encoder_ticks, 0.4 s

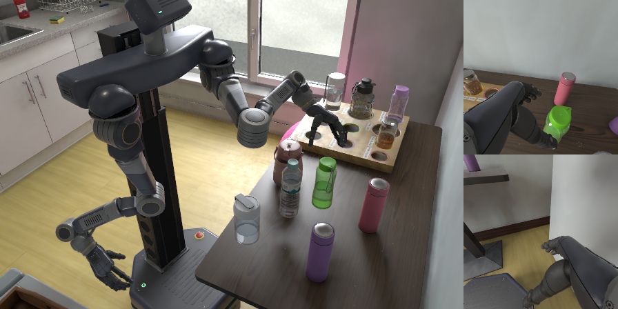R joints 85 -7 46 72 33 -110 -94, 62 -301 608, 27 54 -80, 89 -45 0, 96, tips 15 -12 123, 21 106 124, 4 106 125, -13 107 122, -28 104 102. L joints -25 82 93 121 -29 -99 -40, 468 312 975, 37 -52 -77, -81 -59 0, 91, tips 15 6 124, 21 -100 125, 4 -100 125, -13 -100 122, -27 -96 106. Torso joints 534. Base. Camera 886 -678 1692, -52 62 -59, 78 63 -3
3011,1974,2574,2870,2429,796,984,96,15,-12,123,21,106,124,4,106,125,-13,107,122,-28,104,102,1762,2976,3101,3423,1712,918,1587,91,15,6,124,21,-100,125,4,-100,125,-13,-100,122,-27,-96,106,534,0,0,2048

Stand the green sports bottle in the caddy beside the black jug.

3011,1972,2573,2875,2431,793,987,96,15,-12,123,21,106,124,4,106,125,-13,107,122,-28,104,102,1704,2940,3195,3395,1790,1006,1576,90,15,5,124,21,-99,125,4,-100,125,-13,-100,122,-28,-100,104,533,0,0,2048
